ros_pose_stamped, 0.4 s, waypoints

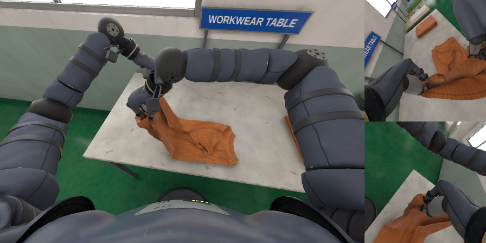R 380 129 314, 0 0 -100, 15 99 0, 3, tips 15 33 125, 22 50 125, 4 51 127, -13 48 121, -28 49 110. L 559 119 315, 0 1 -100, -3 100 1, 1, tips 14 -36 125, 20 -52 126, 3 -52 126, -12 -47 122, -28 -49 110. Base. Head 0 55. Camera 122 0 661, 57 0 -82, 0 -100 0
right_pose: {position: {x: 0.3796, y: 0.1294, z: 0.3145}, orientation: {x: -0.074, y: -0.997, z: 0.002, w: 0.002}}
right_gripper: {position: 0.0026}
right_thumb: {thumb_x: 0.0148, thumb_y: 0.0326, thumb_z: 0.1255}
right_index: {index_x: 0.0216, index_y: 0.0498, index_z: 0.1254}
right_middle: {middle_x: 0.0042, middle_y: 0.0506, middle_z: 0.1270}
right_ring: {ring_x: -0.0129, ring_y: 0.0475, ring_z: 0.1213}
right_little: {little_x: -0.0279, little_y: 0.0489, little_z: 0.1095}
left_pose: {position: {x: 0.5586, y: 0.1187, z: 0.3150}, orientation: {x: 0.014, y: -1.000, z: -0.003, w: 0.000}}
left_gripper: {position: 0.0012}
left_thumb: {thumb_x: 0.0140, thumb_y: -0.0357, thumb_z: 0.1247}
left_index: {index_x: 0.0205, index_y: -0.0520, index_z: 0.1260}
left_middle: {middle_x: 0.0033, middle_y: -0.0517, middle_z: 0.1259}
left_ring: {ring_x: -0.0124, ring_y: -0.0470, ring_z: 0.1218}
left_little: {little_x: -0.0279, little_y: -0.0488, little_z: 0.1096}
base: {forward: 0.0000, left: 0.0000, turn_left: 0.000}
head: {pan: 0.001, tilt: 0.961}

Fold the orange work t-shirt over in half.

right_pose: {position: {x: 0.3795, y: 0.1295, z: 0.3147}, orientation: {x: -0.074, y: -0.997, z: 0.002, w: 0.002}}
right_gripper: {position: 0.0000}
right_thumb: {thumb_x: 0.0168, thumb_y: 0.0565, thumb_z: 0.1174}
right_index: {index_x: 0.0203, index_y: 0.0418, index_z: 0.1211}
right_middle: {middle_x: 0.0048, middle_y: 0.0415, middle_z: 0.1223}
right_ring: {ring_x: -0.0129, ring_y: 0.0473, ring_z: 0.1212}
right_little: {little_x: -0.0277, little_y: 0.0498, little_z: 0.1094}
left_pose: {position: {x: 0.5586, y: 0.1186, z: 0.3151}, orientation: {x: 0.014, y: -1.000, z: -0.003, w: 0.000}}
left_gripper: {position: 0.0000}
left_thumb: {thumb_x: 0.0165, thumb_y: -0.0551, thumb_z: 0.1179}
left_index: {index_x: 0.0197, index_y: -0.0402, index_z: 0.1216}
left_middle: {middle_x: 0.0040, middle_y: -0.0459, middle_z: 0.1232}
left_ring: {ring_x: -0.0124, ring_y: -0.0474, ring_z: 0.1215}
left_little: {little_x: -0.0278, little_y: -0.0496, little_z: 0.1095}
base: {forward: 0.0000, left: 0.0000, turn_left: -0.024}
head: {pan: -0.001, tilt: 0.960}
